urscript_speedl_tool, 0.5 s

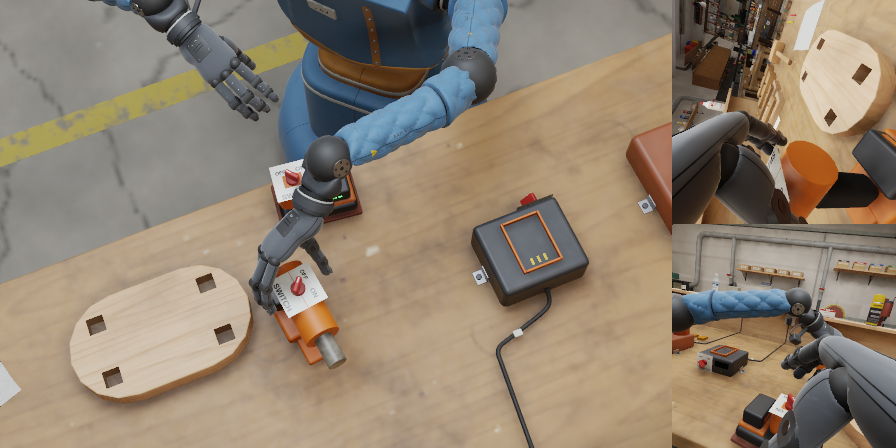R -208 1514 938, 61 79 -11, 33 -38 -87, 96, tips 17 -11 123, 29 103 124, 6 104 125, -18 104 121. L -145 1568 596, 18 84 -52, 88 10 47, 95, tips 17 9 123, 29 -103 125, 6 -103 125, -18 -103 121. Camera 1733, -5 91 41, 100 5 0

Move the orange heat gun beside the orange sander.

speedl(in_tool([0.000, 0.000, 0.000, 0.00, 0.00, 0.00]), a=5) # right
rq_move(0) # right
set_thumb([0.000, 0.000, 0.000]) # right
set_index([0.000, 0.000, 0.000]) # right
set_middle([0.000, 0.000, 0.000]) # right
set_ring([0.000, 0.000, 0.000]) # right
speedl(in_tool([0.000, -0.001, 0.036, 0.00, 0.00, 0.00]), a=5) # left
rq_move(2) # left
set_thumb([0.000, 0.000, 0.000]) # left
set_index([0.000, 0.000, 0.000]) # left
set_middle([0.000, 0.000, 0.000]) # left
set_ring([0.000, 0.000, 0.000]) # left
